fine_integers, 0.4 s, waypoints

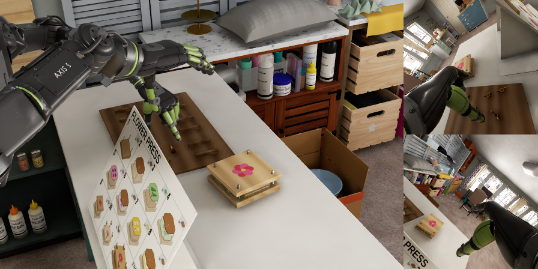R 451 -116 417, 36 21 -91, 78 46 42, 96, tips 15 -12 123, 21 106 124, 4 107 125, -13 107 122, -28 105 102. L 429 217 112, 8 -9 -99, -64 76 -12, 72, tips 15 13 123, 16 -106 124, 6 -44 75, -10 -40 66, -22 -39 60. Base. Camera 376 -992 870, 11 83 -54, 99 -15 -4
45099,-11635,41714,14241,24960,5516,9600,1506,-1234,12286,2119,10585,12414,414,10656,12518,-1269,10670,12171,-2800,10473,10195,42906,21705,11167,-10581,29101,-1762,7235,1456,1253,12265,1566,-10592,12366,612,-4371,7462,-978,-3973,6642,-2164,-3904,5952,0,0,0

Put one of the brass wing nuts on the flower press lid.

45093,-11752,41710,14270,24963,5552,9600,1429,-1223,12333,2124,10600,12442,409,10637,12521,-1297,10664,12178,-2871,10506,10188,42888,21623,11204,-10580,29086,-1760,7225,1462,1264,12261,1557,-10607,12374,624,-4367,7442,-984,-3978,6637,-2153,-3903,5938,103,620,-357
